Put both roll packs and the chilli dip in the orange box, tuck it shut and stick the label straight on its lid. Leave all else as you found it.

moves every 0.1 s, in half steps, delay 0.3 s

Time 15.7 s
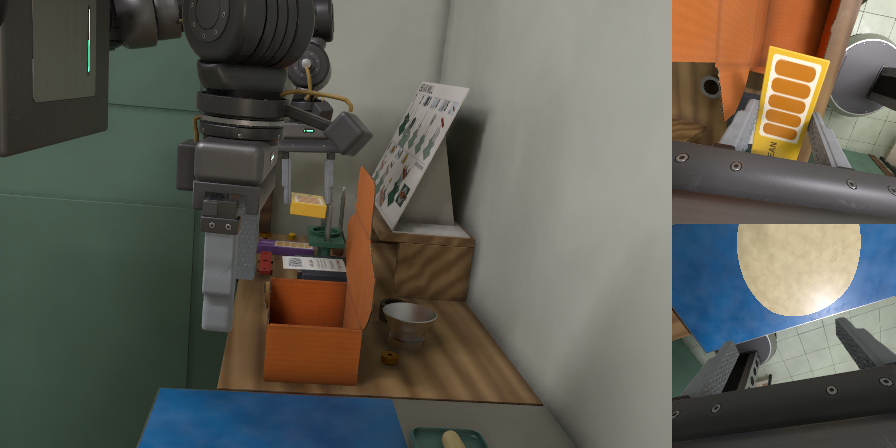C513 R481542381500600500499500400110e431441359 L491551519507599486400506493055e477465589

L514552411506500505500
L513546425504500504500
L508540453502500502500
L504534478
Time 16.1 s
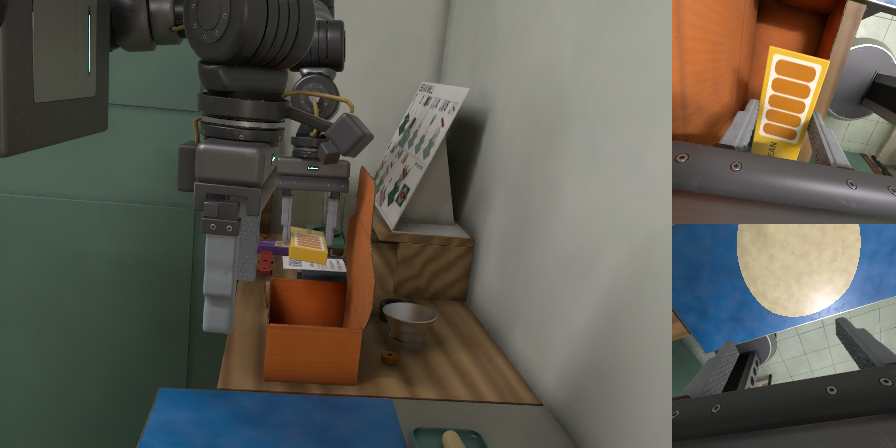C513 R481542381500600500499500400110e431441359 L494563499502600490400502493055e483473565

L500520496
L500508502
hold
L500500500
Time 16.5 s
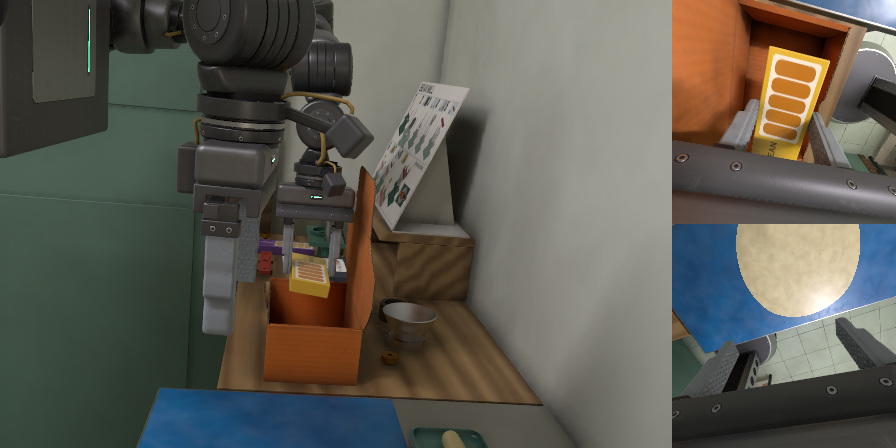C513 R481542380500600500499500400110e431441359 L495570490501600492400500493055e483479551

hold
L502512498
L502536500498498500500
L502562500
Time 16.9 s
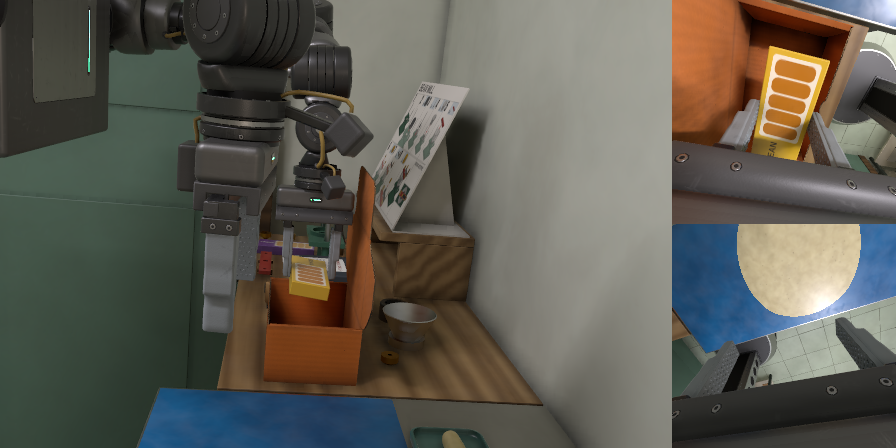C513 R481542380500600500499500400110e431441359 L495571490501600492400500493055e483480551

L504578500496498500500
L504580498
L502570500498500500500
L498556500
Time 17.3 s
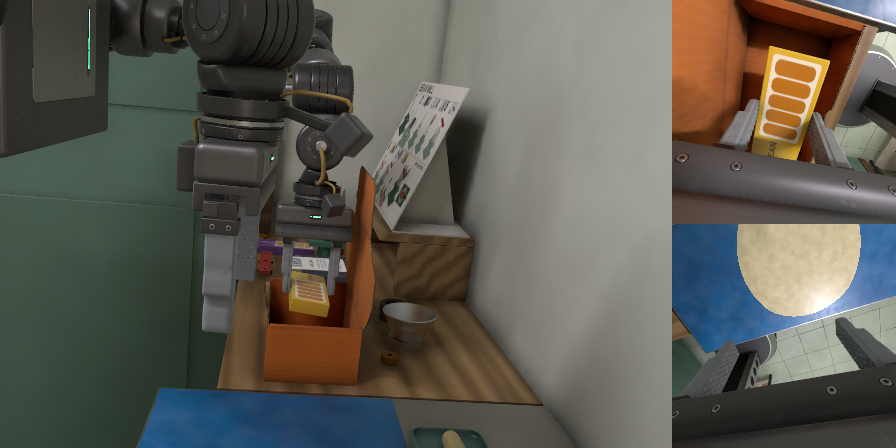C513 R481542381500600500499500400110e431441359 L496581490501600491400500492055e483488551

L498544500
L500534500
L500528500
L500518500
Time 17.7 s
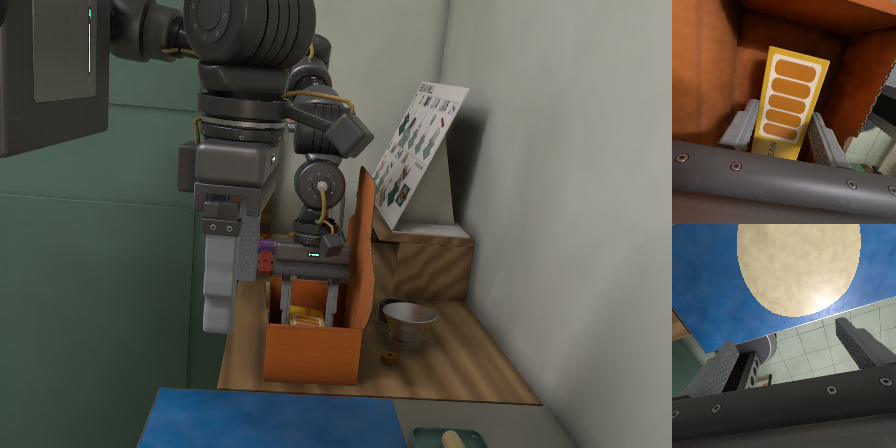C513 R481542380500600500499500400110e431441359 L496592490501599490400500492055e482495550

hold
L500502502500500500510
hold
hold
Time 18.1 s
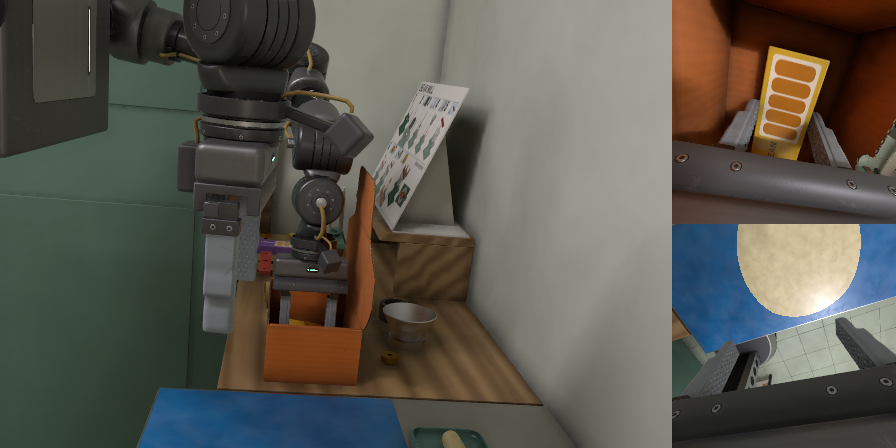C513 R481542380500600500499500400110e431441359 L496597490501600490400500492055e482499548

hold
hold
hold
hold
hold
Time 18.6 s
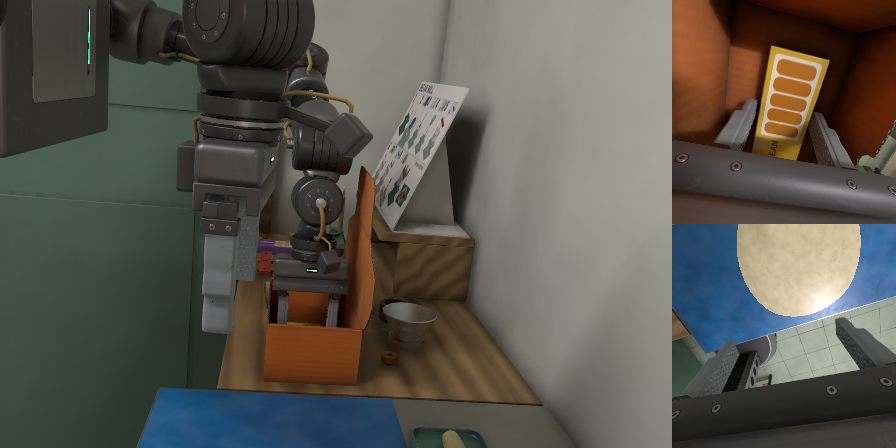C513 R481542380500600500499500400110e431441359 L496597490501600490400500492065e482499549

L498476500
L498448500
L500418500
L500408500
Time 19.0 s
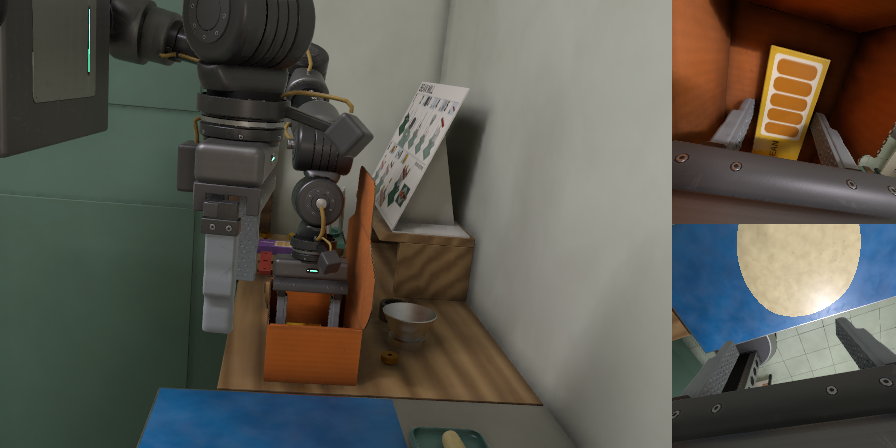C513 R481542380500600500499500400110e431441359 L496597490501599490400500492065e482499549

L495412510
L490424525502502500500
L479440554506502499500e502446544
L469452577508504497503e501450560
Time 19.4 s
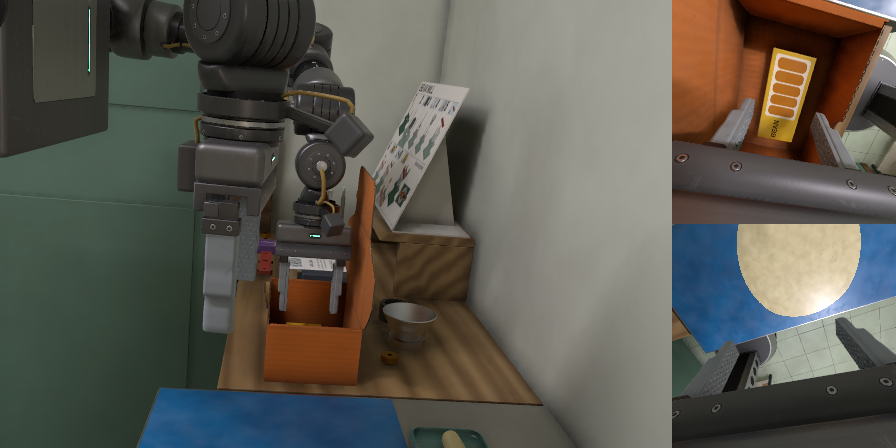C513 R481542380500600500499500400110e431441359 L496582490501599490400500492065e483490551

L459462597508504497500e497458574
L459470603508506497506
L462476607510506497500e489454571
L468476612512506497503e484444565
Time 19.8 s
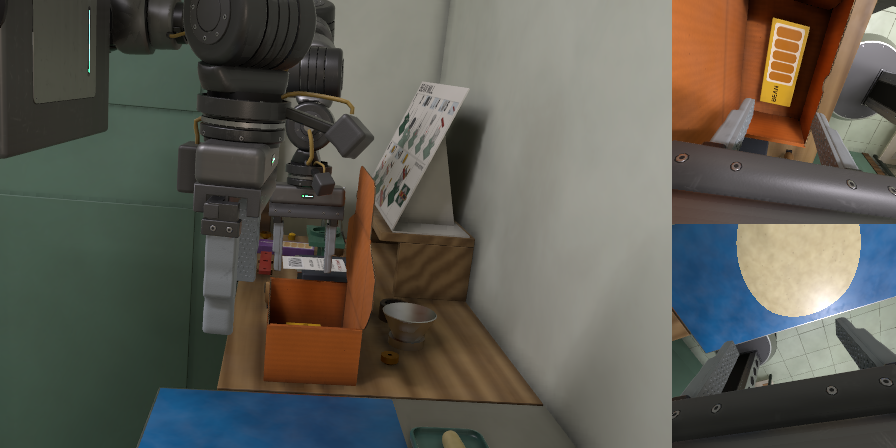C513 R481542380500600500499500400110e431441359 L491570501503600493400502494068e483479560

L480474611514504497500e482448567
L490474614514504497504e479460572
L504472615514504497500
L514472614514504497500e472458566
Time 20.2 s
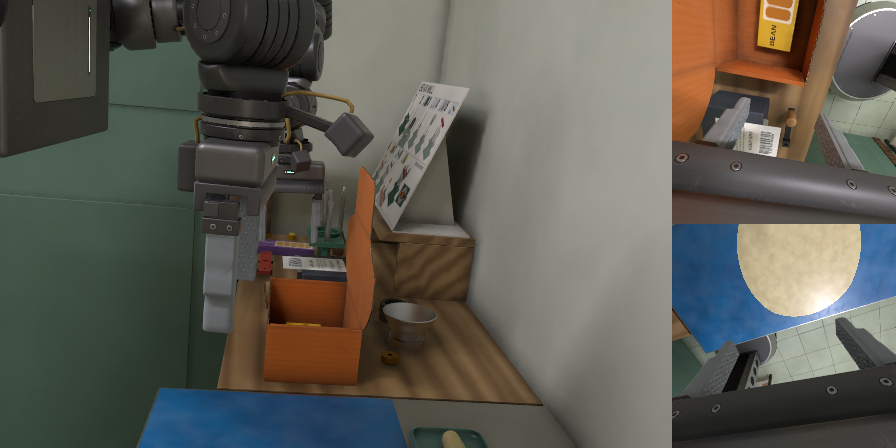C513 R481542380500600500499500400110e431441359 L484564524506600501400506498074e481468578

L518470612516504497500e468454563
L514468612514502499500
L506468613514502499500
L500468614514500501503e456456564
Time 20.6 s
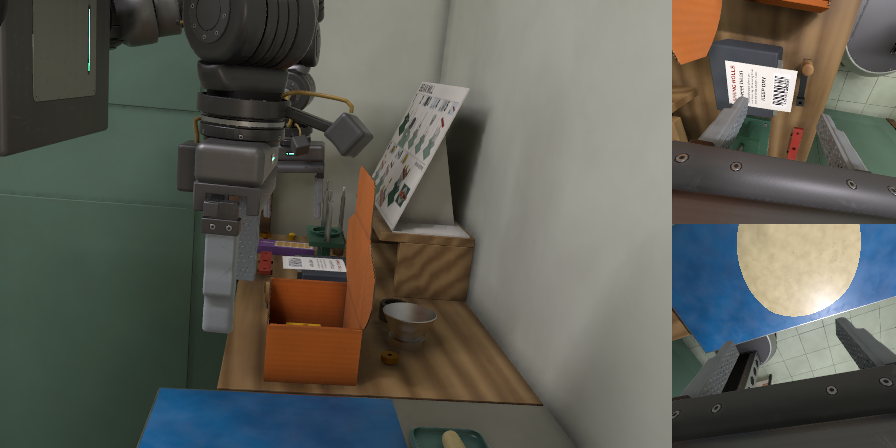C513 R481542381500600500499500400110e431441359 L486559547508599510400508502078e475460592

L496470614512500501500e452454560
L494468612512500499500e448460566
L492470608510502499500
L493472604510502501500
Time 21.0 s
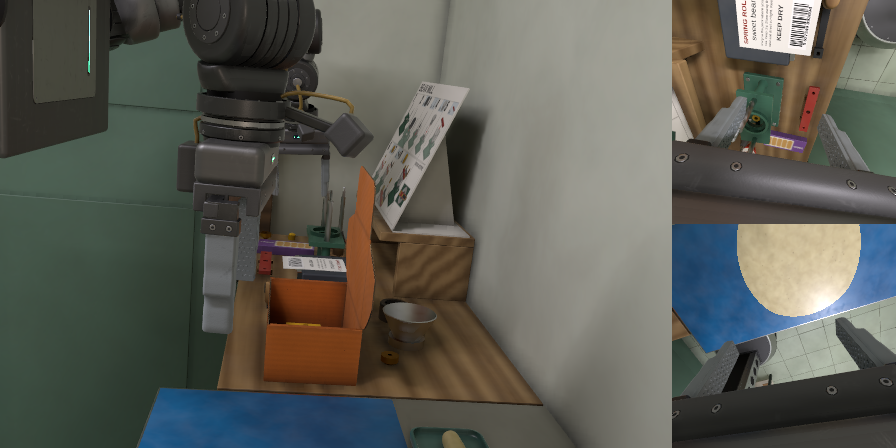C513 R481542381500600500499500400110e431441359 L487553566508598518400508503081e469456602

L494478586510500501500
L496486562
L499492532
L499496512
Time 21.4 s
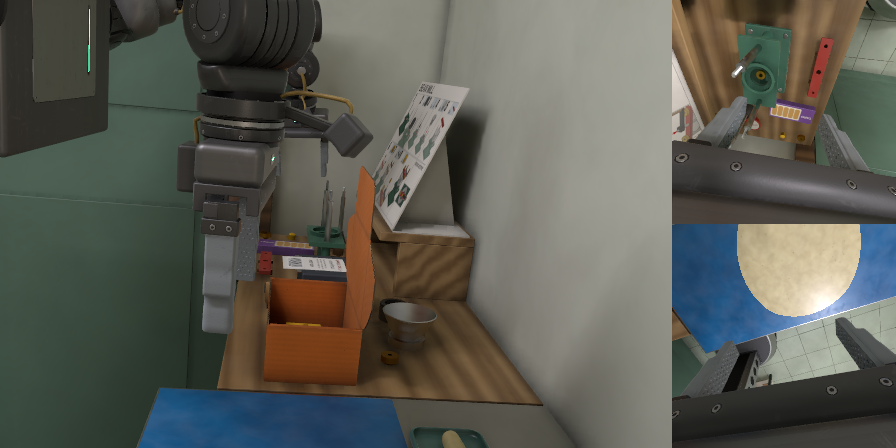C513 R481542380500600500499500400110e431441359 L485548586508597524400508505081e459450616

L500498502502500500500
hold
hold
L502500502498496500500
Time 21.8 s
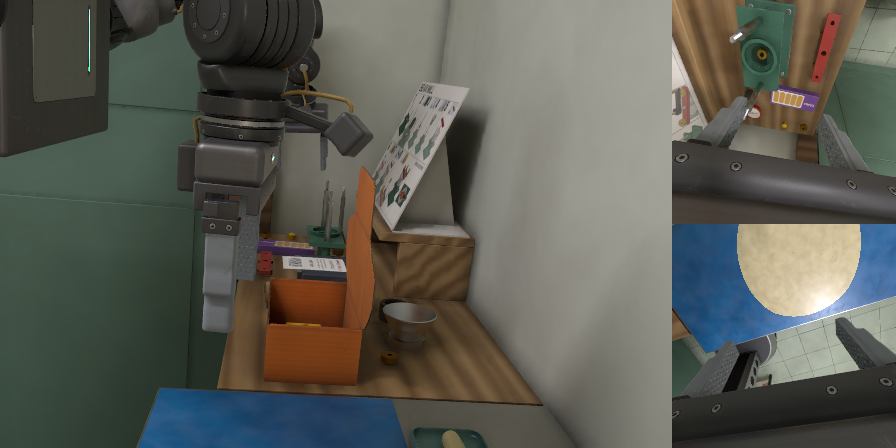C513 R481542381500600500499500400110e431441359 L485546593509596526400508505081e454450621

L504500504498492500500
L507500511494484499500
L511502517490476499500
L514502521488466499500
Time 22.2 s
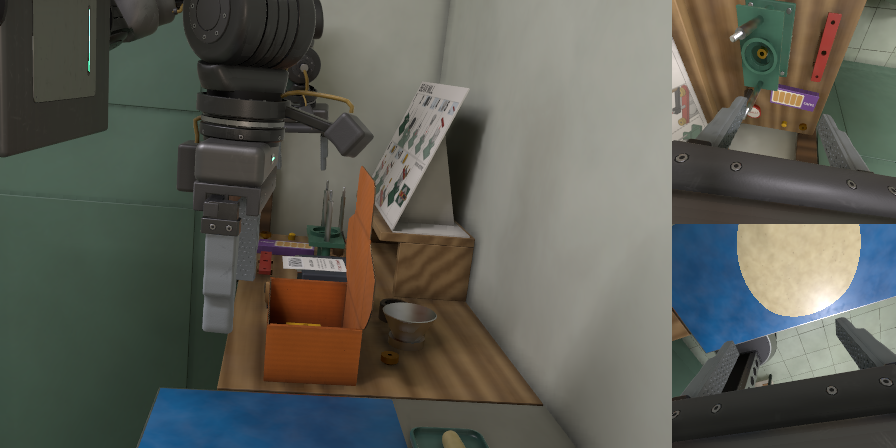C513 R481542381500600500499500400110e431441359 L485546593508596526400508503081e454450621

L516504526488462499503e484508521
L516504526488460499500
L516504526488460499506
L516506524488460501500
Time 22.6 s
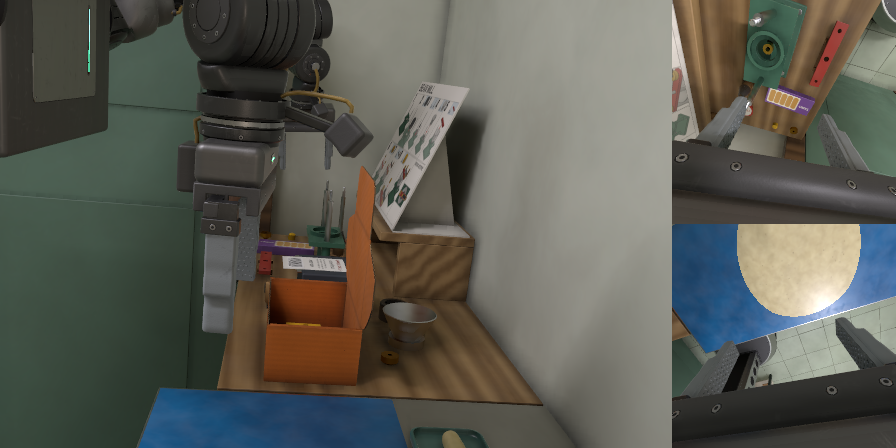C513 R481542381500600500499500400110e431441359 L487547596504598521401508485081e452452624

L514508523490460503503
L512512523490460503500
L510514523492460503503
L508516521492458503500
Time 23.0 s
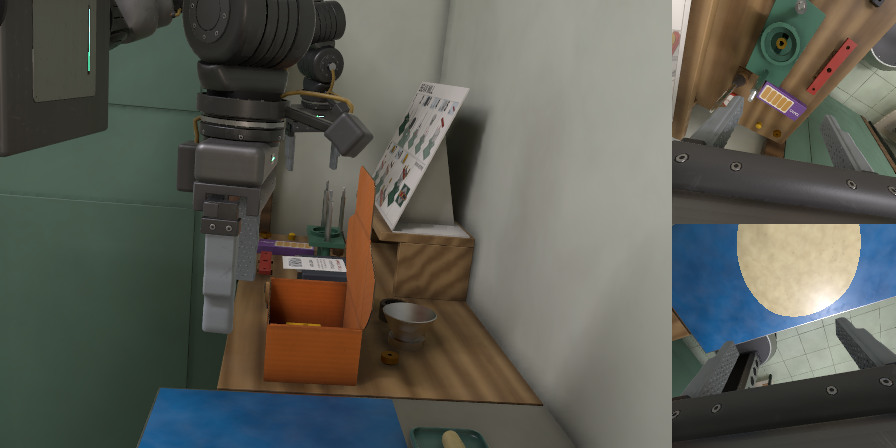C513 R481542380500600500499500400110e431441359 L491548602498599512411504455090e449455628

L506520519493460505503
L503524516493460507500
L501528516493460507503
L499532516495458508500
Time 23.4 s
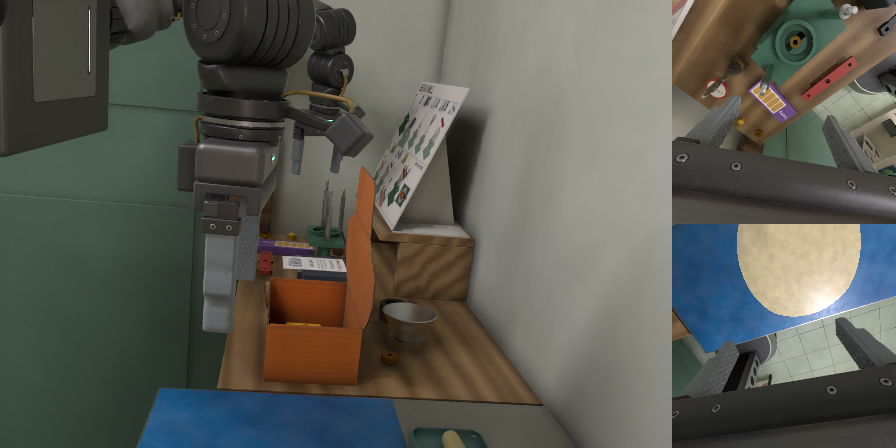C513 R481542381500600500499500400110e431441359 L492551605494600506424499435096e449458630

L496536518497458508504
L492536521497460510500e506522501
L492536525497462510500
L489536529499460512500
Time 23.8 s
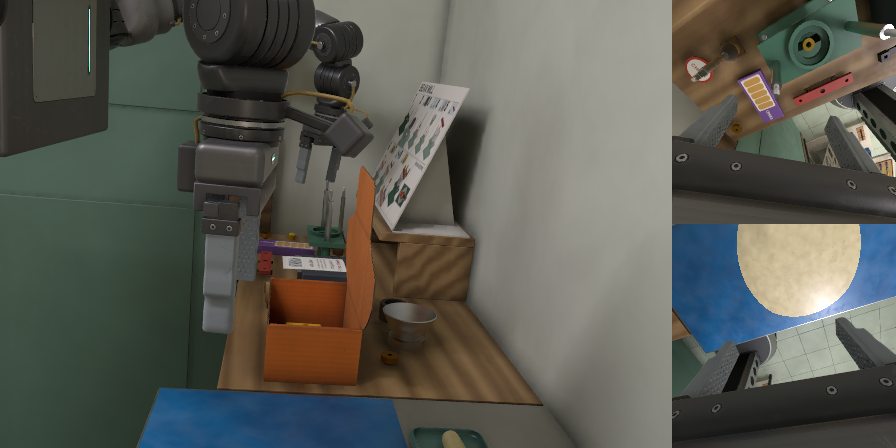C513 R481542381500600500499500400110e431441359 L493556608487599500446493416103e449463631

L487536537501460512500
L484536545503460512500
L481538553503462514500
L479538558505462514500
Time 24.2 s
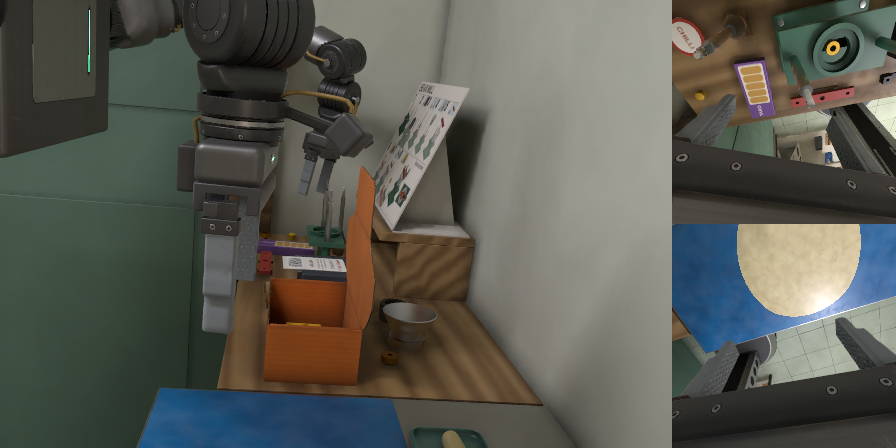C513 R481542380500600500499500400110e431441359 L491564614481598494471489405103e451468631

L478540562507462515500
L479536554507466513500
L482532545505472511500
L484530527503484506500
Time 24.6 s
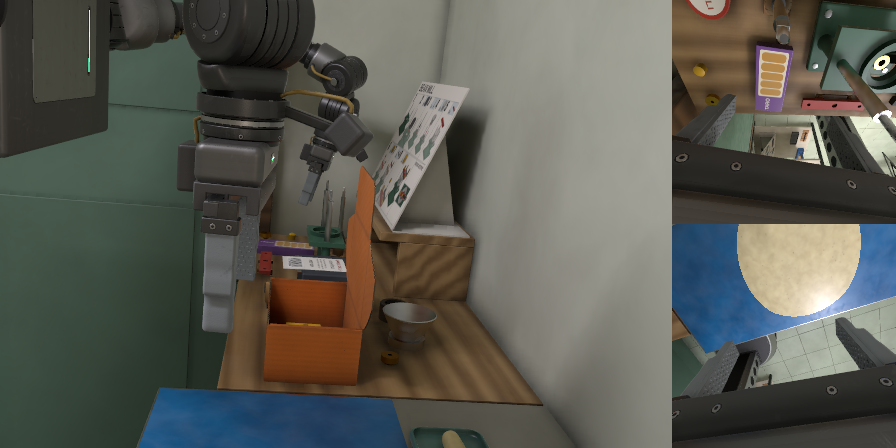C513 R481542381500600500499500400110e431441359 L487571624473596490498489401103e451474632

L487528513502492504500
L492520503
hold
hold
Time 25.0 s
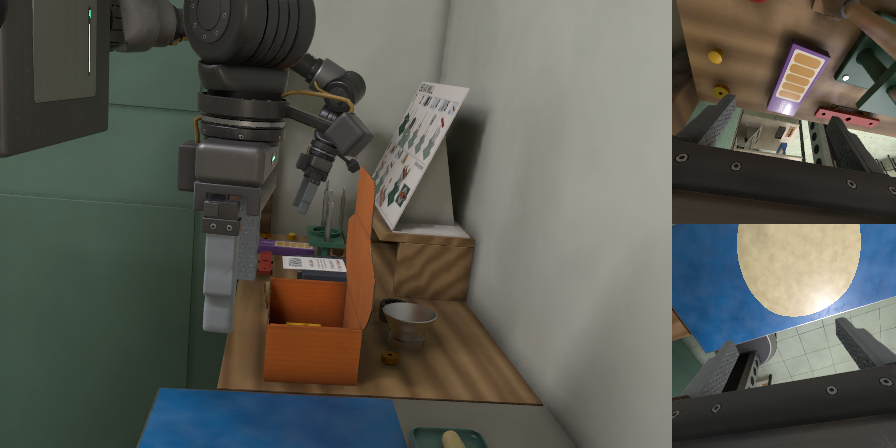C513 R481542381500600500499500400110e431441359 L483578632468594488515493401103e452481631

hold
hold
L492524499
L484550499
L478566498
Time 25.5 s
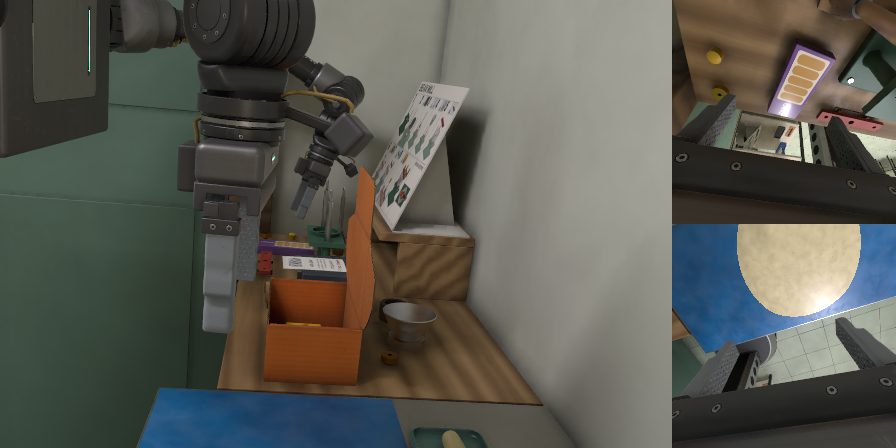C513 R481542381500600500499500400110e431441359 L483579632468594488515493401103e453481631

L478564496498498500500
L482554494
L484544495
L488534495e492528503
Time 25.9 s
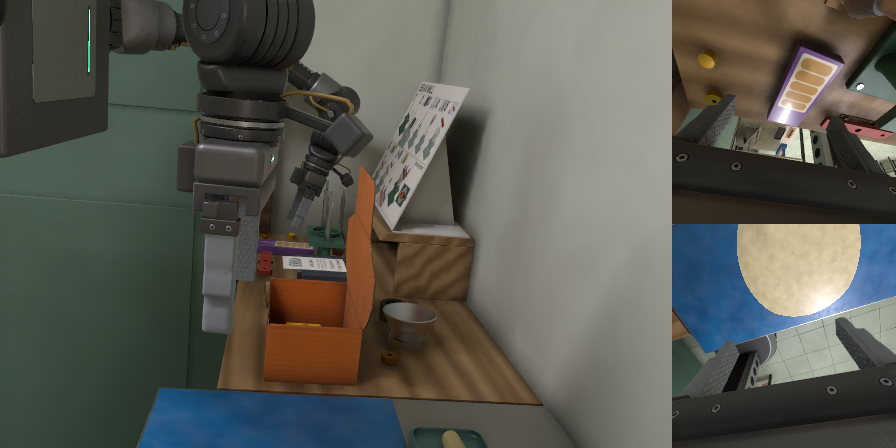C513 R481542380500600500499500400110e431441359 L480587632468594488515493401103e452486632

L490526497e493528505
L494514499
hold
hold
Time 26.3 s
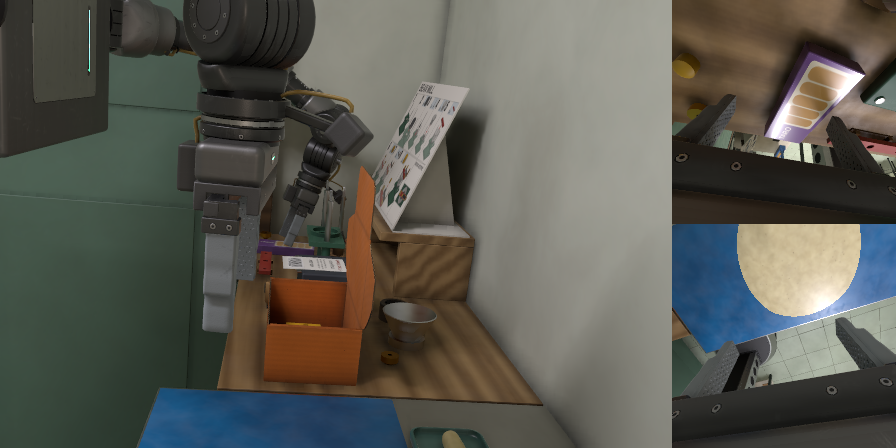C513 R481542380500600500499500400110e431441359 L477597631468594487516492402103e451493632

hold
L500500498500500500460
L500500500500500500460
L500500500500500500460
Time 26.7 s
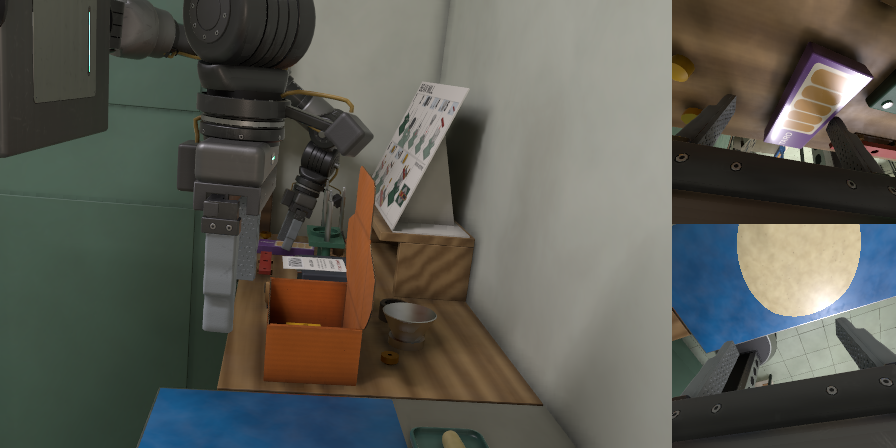C513 R481542381500600500499500400110e431441359 L477598631468594487516492402103e450494633

hold
L500500500500500500460
L500500500500500500460
L500500500500500500460
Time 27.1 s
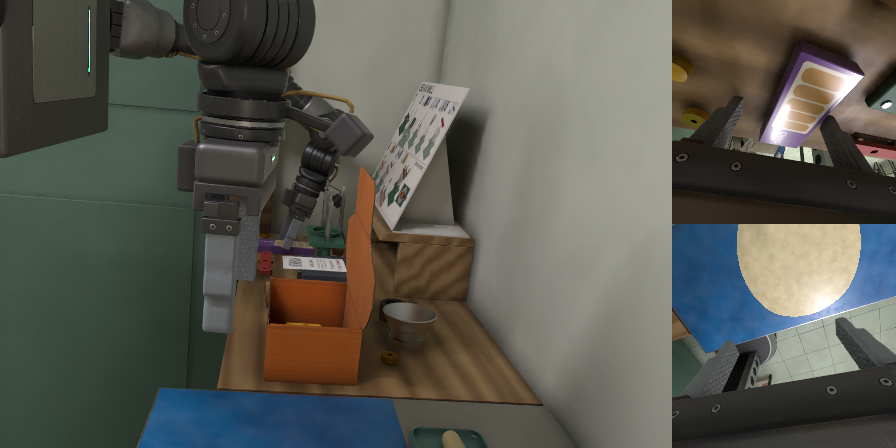C513 R481542381500600500499500400110e431441359 L477598631468594487516492402080e450494632

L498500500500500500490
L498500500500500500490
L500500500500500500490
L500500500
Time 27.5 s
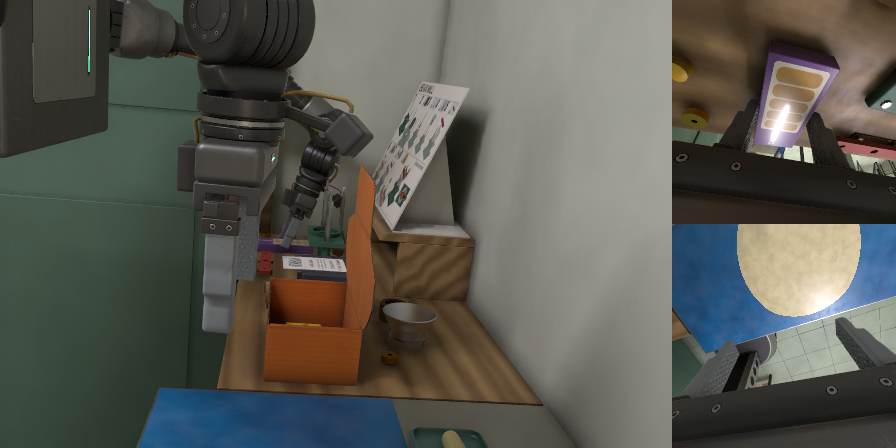C513 R481542381500600500499500400110e431441359 L477598631468594487516492402054e450494632

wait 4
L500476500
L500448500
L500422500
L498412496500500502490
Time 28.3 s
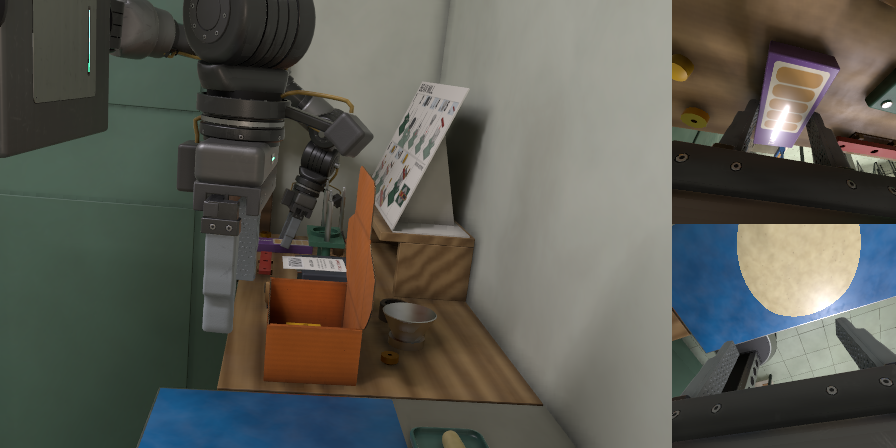C513 R481542381500600500499500400110e431441359 L477598631468594487516492402054e450494633

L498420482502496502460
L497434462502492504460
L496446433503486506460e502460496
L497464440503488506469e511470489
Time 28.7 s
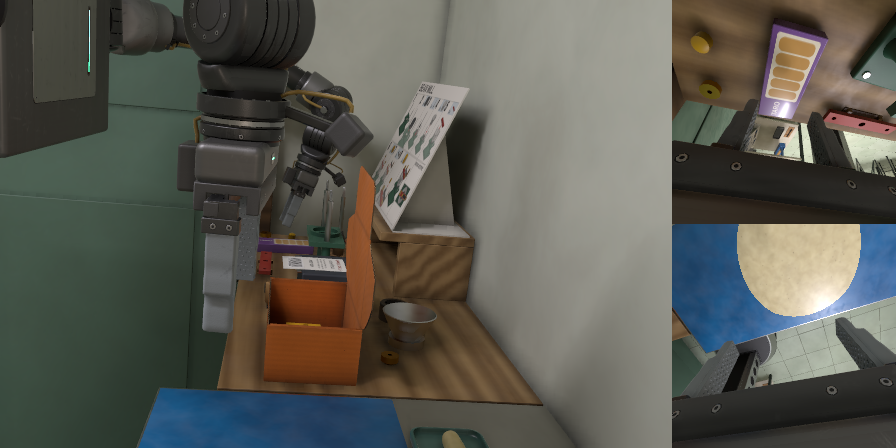C513 R481542381500600500499500400110e431441359 L477583630469594488516492402052e447486636

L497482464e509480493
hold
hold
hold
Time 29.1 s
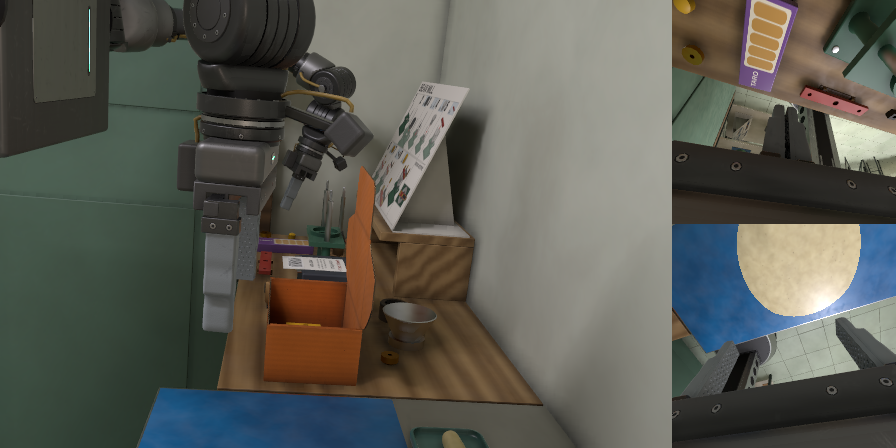C513 R481542380500600500499500400110e431441359 L476574620467593488524496403000e446479636

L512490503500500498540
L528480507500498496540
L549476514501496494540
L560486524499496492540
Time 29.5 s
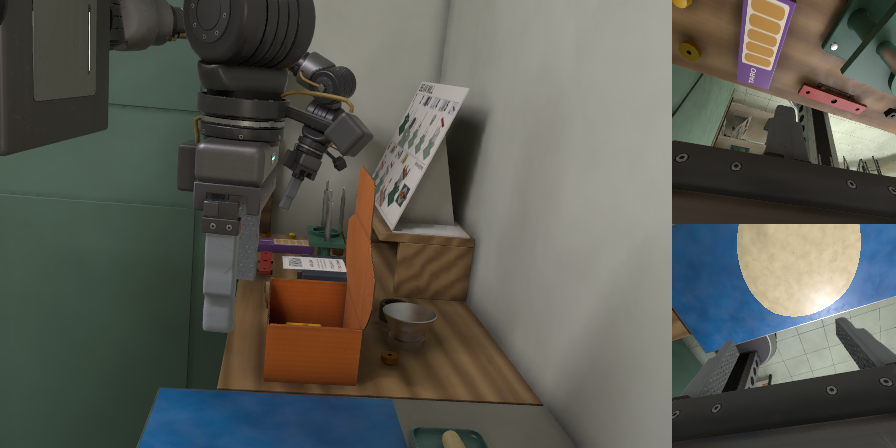C513 R481542381500600500499500400110e431441359 L476574619466593487524495403000e447478636

L553508535499496492540
L534532547501498492540
L509556557503500494540
L489566555503504494528
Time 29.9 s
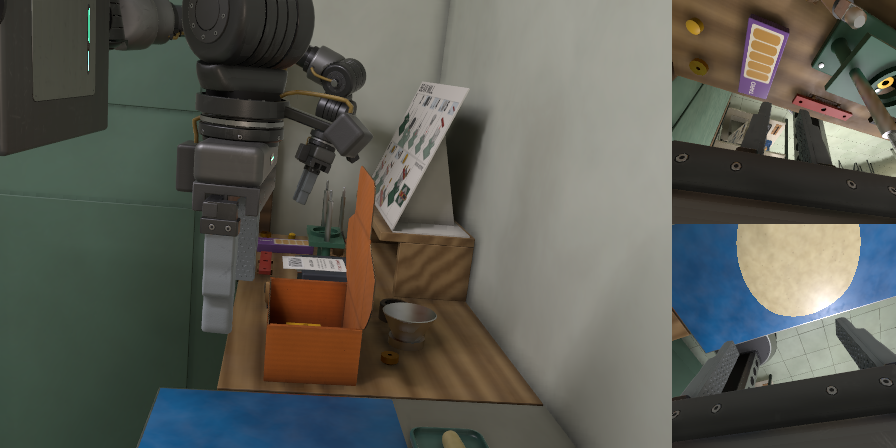C513 R481542380500600500499500400110e431441359 L485570623471595486526494404036e450477633

L480564540505506494500
L482556520507508495500
L484554505506506497500
L482560496504504498500
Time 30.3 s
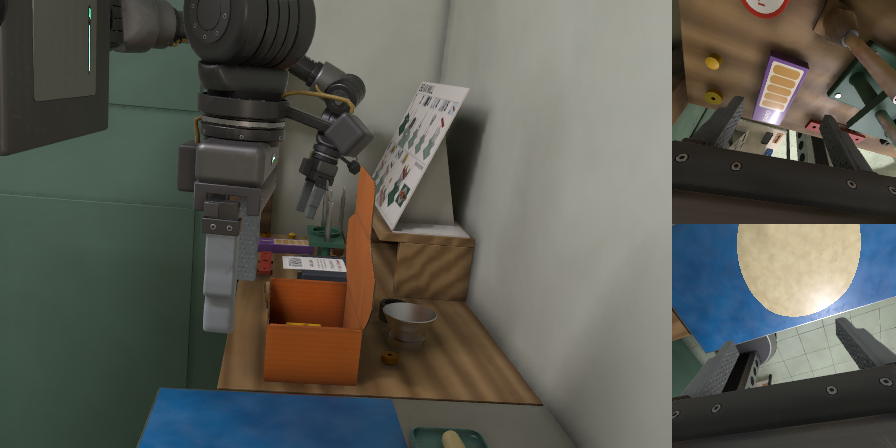C513 R481542381500600500499500400110e431441359 L487581633474596487525494403086e452482632

L484556495
L488548497
L492536497
L492526497500500500500
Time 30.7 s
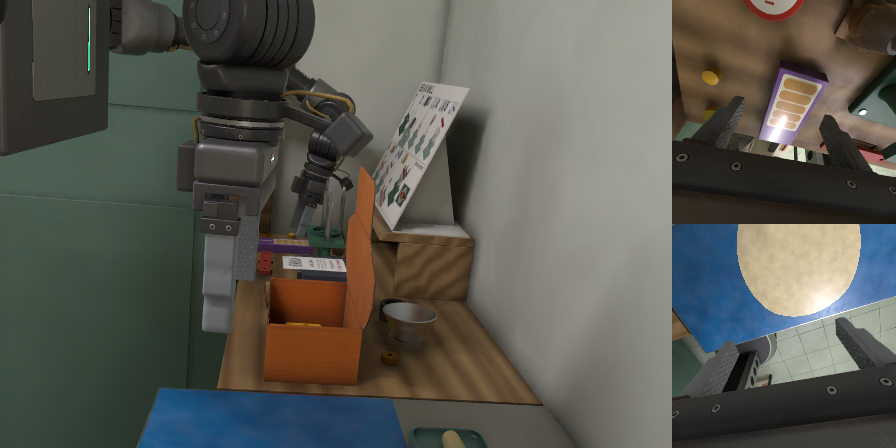C513 R481542380500600500499500400110e431441359 L483592634475597491521497402086e450488633

L494514497
hold
hold
L500500500
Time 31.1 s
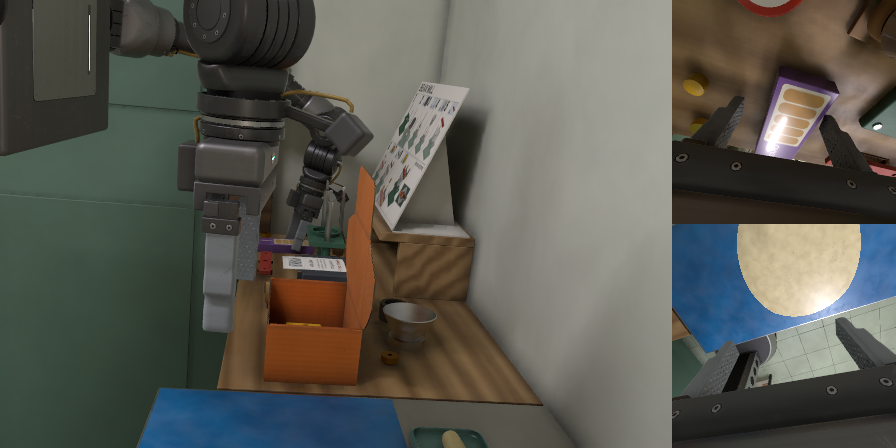C513 R481542381500600500499500400110e431441359 L482599633475596491521497402086e450493633

L500500500500500500460
L500500500500500500460
L500500500500500500460
L500500500500500500460
L500500500500500500460
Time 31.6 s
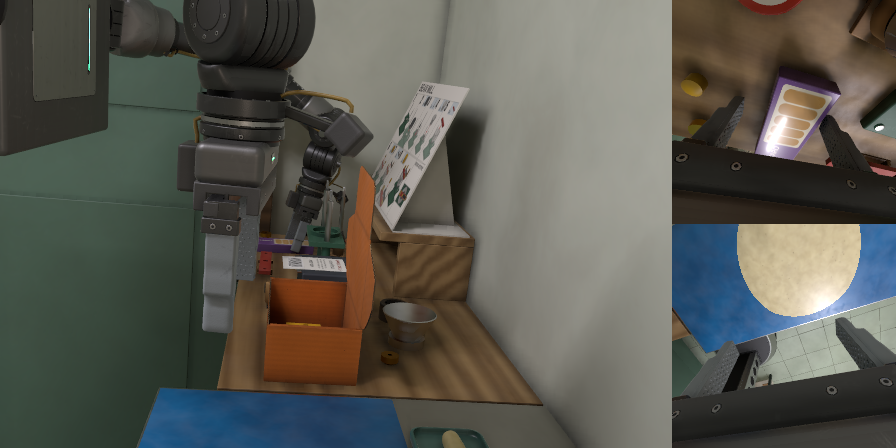C513 R481542381500600500499500400110e431441359 L481599633475597491521497402083e450493633

L500500500500500500490
L500500500500500500490
L500500500500500500490
L500500500500500500490
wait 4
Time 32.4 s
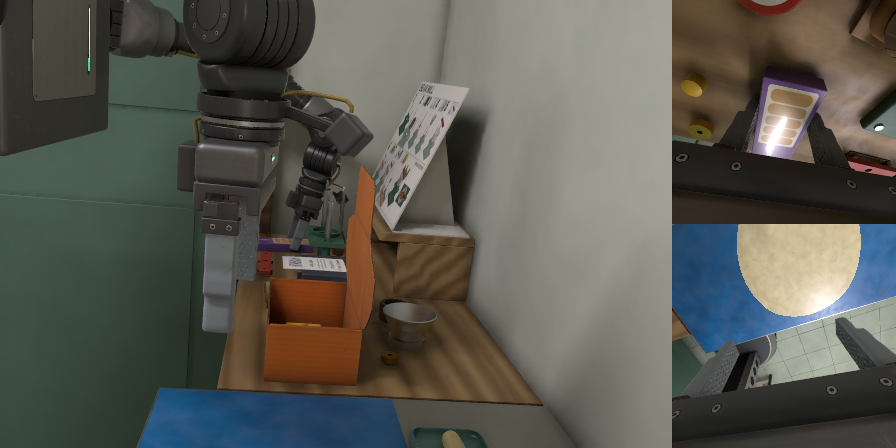C513 R481542381500600500499500400110e431441359 L481599633475597491521497402054e450493633

hold
L500478500
L500454500
L500438500500498502500
L500434498502492504500
L507424495501482510500
L509418487503472514500
